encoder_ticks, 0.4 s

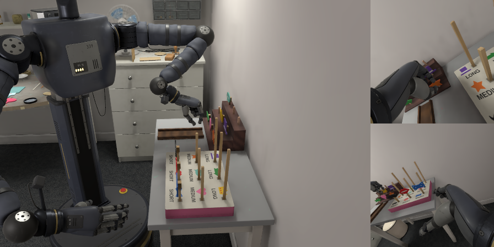R joints 41 44 -54 58 140 -65 -33, 545 -212 126, -39 80 -46, 88 47 8, 96, tips 15 -12 123, 21 106 124, 4 106 125, -13 107 122, -28 104 102. L joints 90 53 -133 137 23 -105 145, 397 316 148, 18 20 -96, -64 -72 -27, 1, tips 15 -35 124, 16 -59 125, 6 -43 73, -10 -40 66, -21 -39 59. Torso joints 678. Base. Camera 1164 -497 719, -64 62 -46, 70 71 -1
2518,2552,1432,2712,3642,1308,1669,96,15,-12,123,21,106,124,4,106,125,-13,107,122,-28,104,102,3069,2656,529,3605,2314,857,3694,1,15,-35,124,16,-59,125,6,-43,73,-10,-40,66,-21,-39,59,678,0,0,2048

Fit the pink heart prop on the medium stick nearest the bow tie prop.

2518,2554,1432,2717,3642,1310,1673,96,15,-12,123,21,106,124,4,106,125,-13,107,122,-28,104,102,2935,2972,614,3609,2115,1030,3503,5,15,-32,124,15,-61,126,6,-43,74,-10,-40,67,-21,-40,59,675,0,0,2048
